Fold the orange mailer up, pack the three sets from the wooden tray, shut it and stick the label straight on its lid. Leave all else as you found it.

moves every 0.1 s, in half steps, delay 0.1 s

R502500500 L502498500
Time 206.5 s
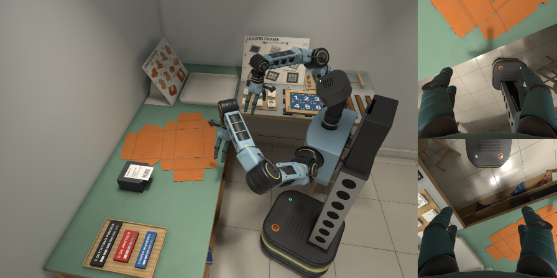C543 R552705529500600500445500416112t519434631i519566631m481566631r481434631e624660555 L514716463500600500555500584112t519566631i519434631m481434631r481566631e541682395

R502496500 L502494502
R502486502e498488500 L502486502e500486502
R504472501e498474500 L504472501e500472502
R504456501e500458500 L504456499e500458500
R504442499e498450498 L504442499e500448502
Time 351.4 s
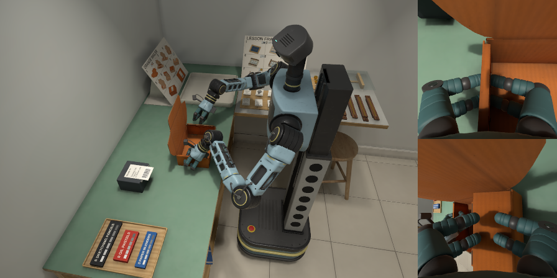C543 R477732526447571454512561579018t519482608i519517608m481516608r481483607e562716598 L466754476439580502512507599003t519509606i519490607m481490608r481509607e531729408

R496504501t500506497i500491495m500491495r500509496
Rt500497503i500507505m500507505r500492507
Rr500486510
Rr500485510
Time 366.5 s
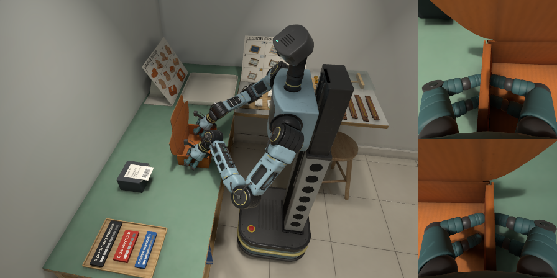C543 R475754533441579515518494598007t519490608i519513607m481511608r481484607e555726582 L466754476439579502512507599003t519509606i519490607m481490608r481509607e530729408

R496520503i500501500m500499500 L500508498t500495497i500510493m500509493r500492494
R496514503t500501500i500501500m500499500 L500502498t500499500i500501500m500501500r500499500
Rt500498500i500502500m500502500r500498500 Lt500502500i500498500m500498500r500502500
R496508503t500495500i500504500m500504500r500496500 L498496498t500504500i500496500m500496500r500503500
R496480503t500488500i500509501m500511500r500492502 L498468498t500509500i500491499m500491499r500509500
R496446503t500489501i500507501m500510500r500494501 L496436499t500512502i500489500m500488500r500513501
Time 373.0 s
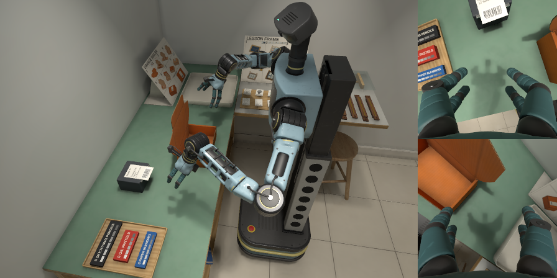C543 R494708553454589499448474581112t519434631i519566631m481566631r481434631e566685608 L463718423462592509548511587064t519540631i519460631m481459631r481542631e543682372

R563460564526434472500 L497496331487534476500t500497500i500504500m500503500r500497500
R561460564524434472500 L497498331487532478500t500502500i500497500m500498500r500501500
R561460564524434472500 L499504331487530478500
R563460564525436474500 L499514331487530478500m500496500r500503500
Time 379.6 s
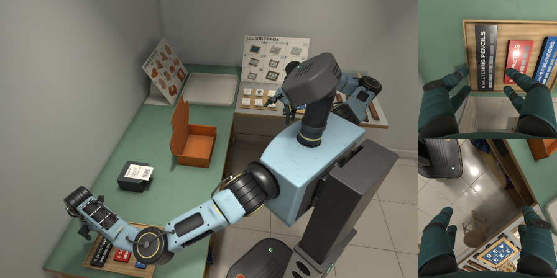C543 R575695500489598513437483576112t519434631i519566631m481566631r481434631e655661487 L394737374500600500599500483061t519539631i519461631m481462631r481538631e460679335

L497572510
L501570506
L502558502
L502544502
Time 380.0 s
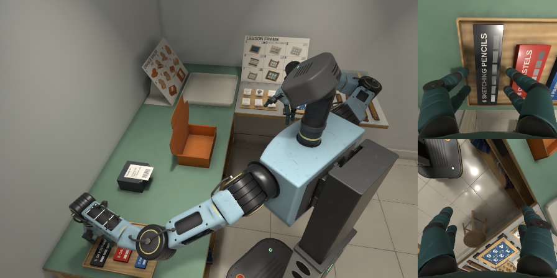C543 R575695500489598513437483576112t519434631i519566631m481566631r481434631e655661487 L393748376501600500598499482061t519539631i519461631m481462631r481538631e460683340

L502528500
L502518500
hold
hold
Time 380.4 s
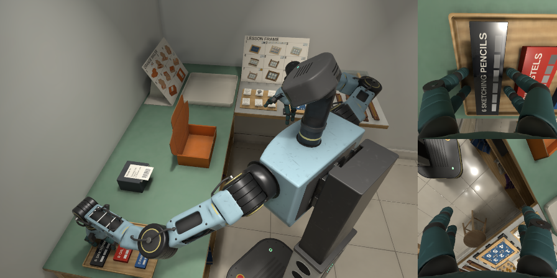C543 R575695500489598513437483576112t519434631i519566631m481566631r481434631e655661487 L393753376500600500598500482061t519539631i519461631m481462631r481538631e460686342

hold
Lt500495500i500505500m500505500r500495500
hold
Lt500495500i500505500m500505500r500495500
Lt500495500i500505500m500505500r500495500
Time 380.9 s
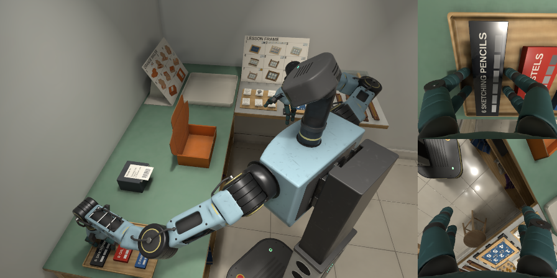C543 R575695500489598513437483576112t519434631i519566631m481566631r481434631e655661487 L393754376500600500598500482054t519535631i519464631m481464631r481535631e460686342

Lt500495500i500505500m500505500r500495500
Lt500495500i500505500m500505500r500495500
Lt500499500i500502500m500502500r500497500
Lt500495499i500508499m500508498r500492498
Lt500491498i500514497m500514497r500486497
Lt500490497i500516496m500516496r500484496
Lt500491498
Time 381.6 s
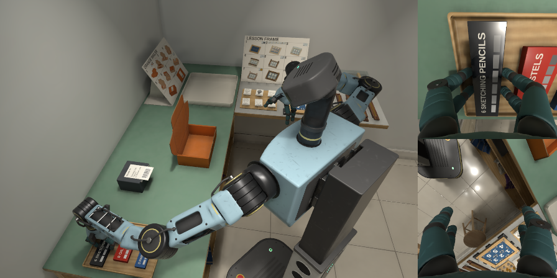C543 R575695500489598513437483576112t519434631i519566631m481566631r481434631e655661487 L393754376500600500598500482044t519530631i519469631m481469631r481530631e460686342

Li500515497
Lm500515497
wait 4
L502496500
hold
hold
L504488499
L504474499
L504450499
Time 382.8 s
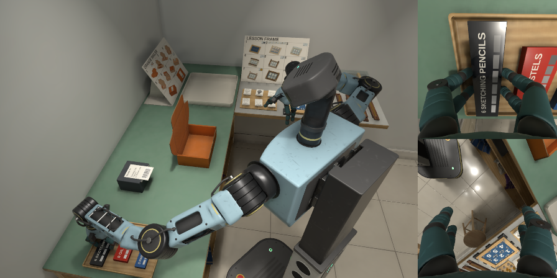C543 R575695500489598513437483576112t519434631i519566631m481566631r481434631e655661487 L393753376500600500598500482044t519530630i519469631m481469631r481530631e460686341

L502428498
L502412500
L502404498
L504402499500500500500
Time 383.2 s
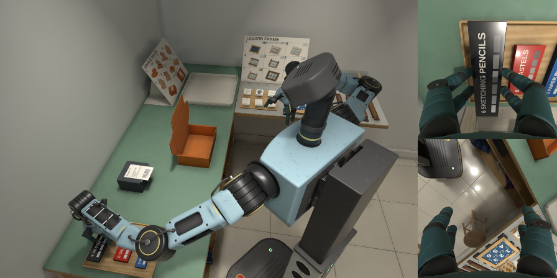C543 R575695500489598513437483576112t519434631i519566631m481566631r481434631e655661487 L393742376500600500598500482044t519530630i519469631m481469631r481530631e460683338

L510408501
L547430508500502500500
L591456518500506500500e520456427
L624478535500512500500e524448422
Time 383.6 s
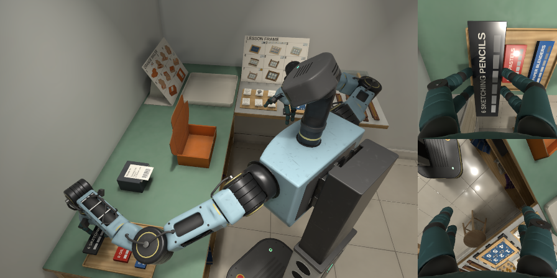C543 R575696500489598513437483576112t519434631i519566631m481566631r481434631e655661487 L396729377499600500598501482044t519530630i519469631m481469631r481530631e459678335

L637488556500514498500e518456443
L625496584499516496500e505500491
L602498609501514496500
L574500629501512496500
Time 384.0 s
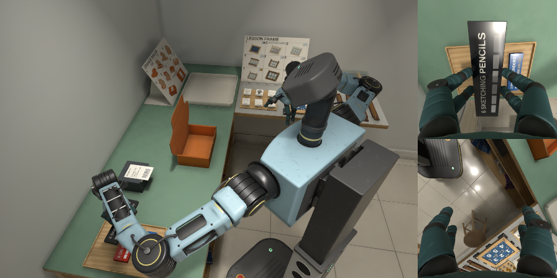C543 R575695500489598513437483576112t519434631i519566631m481566631r481434631e655661487 L416727386499600499597501475044t519530630i519469631m481469631r481530631e462671325

L554500644502512498500
L541498650502512500500
L533496653500510500500
L529494653500510502500
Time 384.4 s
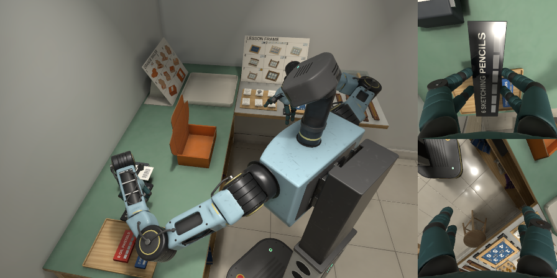C543 R575695500489598513437483576112t519434631i519566631m481566631r481434631e654661487 L424727408500600500595500469044t519530630i519469631m481469631r481530631e460683339

L523494654500510502500
L513496654502512502500
L502498645502514502500
L498498605
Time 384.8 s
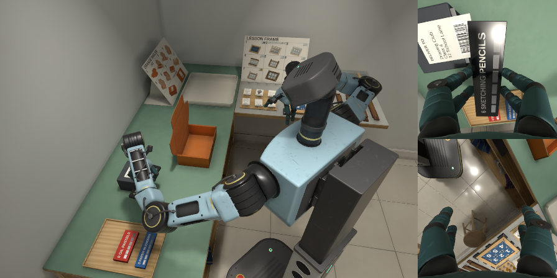C543 R575696500489598513437483576112t519434631i519566631m481566631r481434631e655661487 L428727433500600499593499463044t519530630i519469631m481469631r481530631e459688362

hold
L501498520
hold
hold
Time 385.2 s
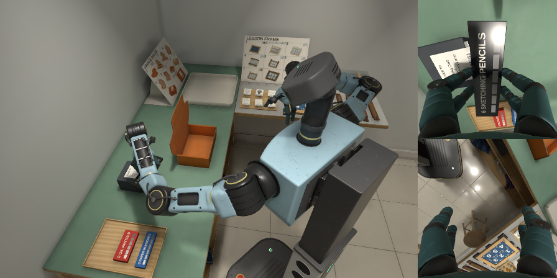C543 R575696500489598513437483576112t519434631i519566631m481566631r481434631e655661487 L427726443500600500592500460044t519530630i519469631m481469631r481530631e460686375

hold
hold
hold
L500500498
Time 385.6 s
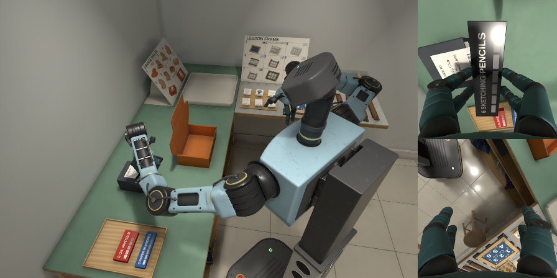C543 R575696500489598513437483576112t519434631i519566631m481566631r481434631e655661487 L427726443500600500592500460044t519530630i519469631m481469631r481530631e460686375

L497502496
hold
L500500498
hold
hold
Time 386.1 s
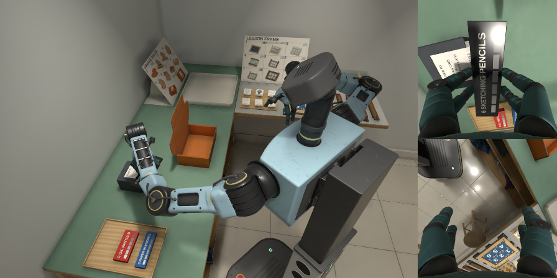C543 R575696500489598513437483576112t519434631i519566631m481566631r481434631e655661487 L427727443500600500592500460044t519530630i519469631m481469631r481530631e460686375

B503497505
B510487519
B520476536
B525470545
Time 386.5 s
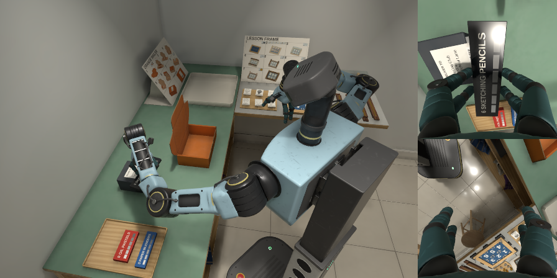C543 R571695502488598514434482573112t519434631i519566631m481566631r481434631e653661491 L426727440500600501593501463044t519530630i519469631m481469631r481530631e461686375

B523473541
B514483525
B507491513
B509488519
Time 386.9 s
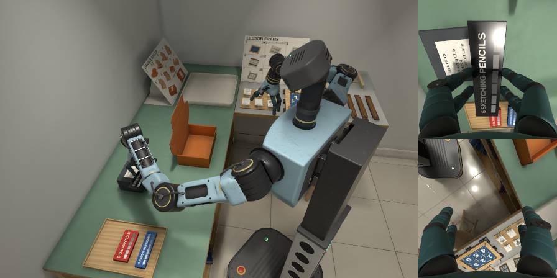C543 R561697518487599511427483567112t519434631i519566631m481566631r481434631e643661513 L423727441500600499596500473044t519530630i519469631m481469631r481530631e465686376

B517477536
B525468550
B527464553
B524468547
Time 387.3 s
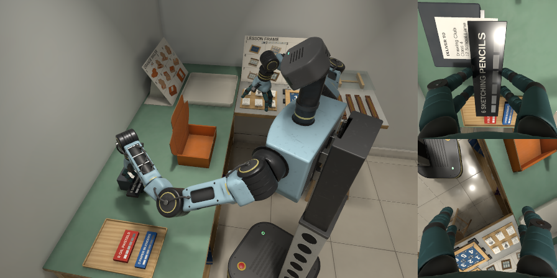C543 R550695525486598510420482558112t519434631i519566631m481566631r481434631e632661529 L420727433500600500599500484044t519530630i519469631m481469631r481530631e468686376

B517478533
B508490516
B506490515
B511479528
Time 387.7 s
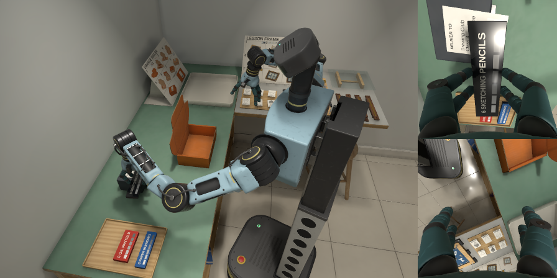C543 R540696533485599509416483551112t519434631i519566631m481566631r481434631e620661547 L419727431500600500600500492044t519530630i519469631m481469631r481530631e472686377

B520466546
B524458554
B524458553
B520466544
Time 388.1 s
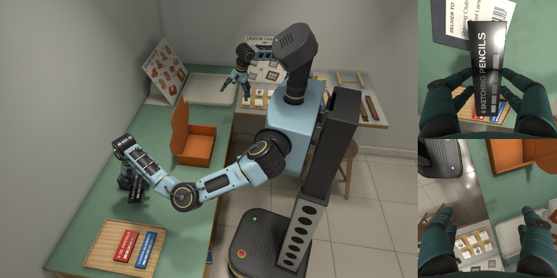C543 R525696544484599507410483539112t519434631i519566631m481566631r481434631e605661565 L419727427500600500600500506044t519530630i519469631m481469631r481530631e478686380

B512480527
hold
hold
hold
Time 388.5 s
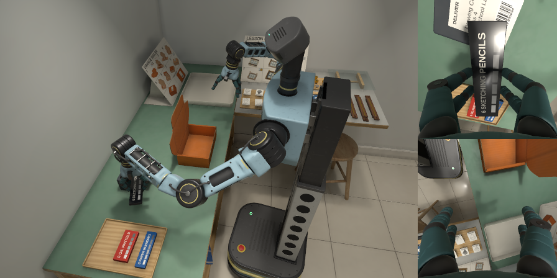C543 R518696548484598506407483533112t519434631i519566631m481566631r481434631e593661578 L419727424500600500599500512044t519530630i519469631m481469631r481530631e483686382

hold
hold
hold
hold
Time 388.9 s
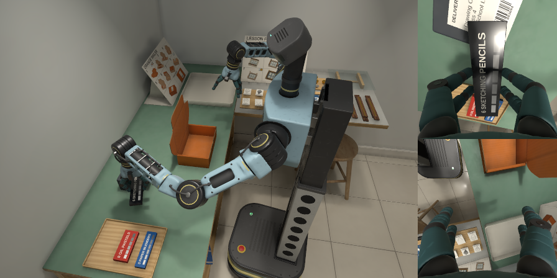C543 R518696548484598506407483533112t519434631i519566631m481566631r481434631e593661577 L420727424500600500599500512044t519530630i519469631m481469631r481530631e483686382

hold
hold
hold
hold
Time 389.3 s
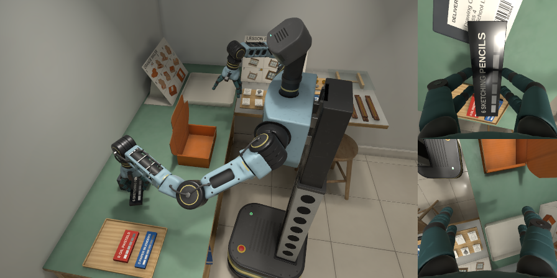C543 R518695548484598506407483533112t519434631i519566631m481566631r481434631e593661577 L420727424500600500599500512044t519530630i519469631m481469631r481530631e483686382

L555498501500504500500
L609498499500506500500e540518424
L655498499500510500500e553506390
L675498498500512498500e556496391
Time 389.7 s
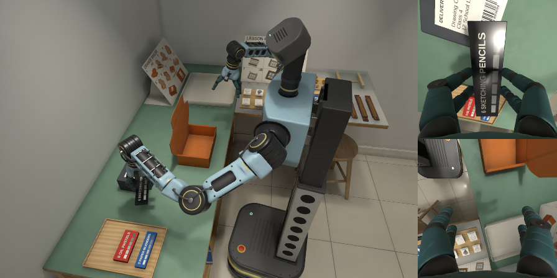C543 R518696548484598506407483533112t519434631i519566631m481566631r481434631e593661577 L428727424499600500599501511044t519530630i519469631m481469631r481530631e485688378

L683502509499512496500e552492408
L679502526499512496500e539488434
L665502556499514496500e515494474
L645500587501514496500e486500518
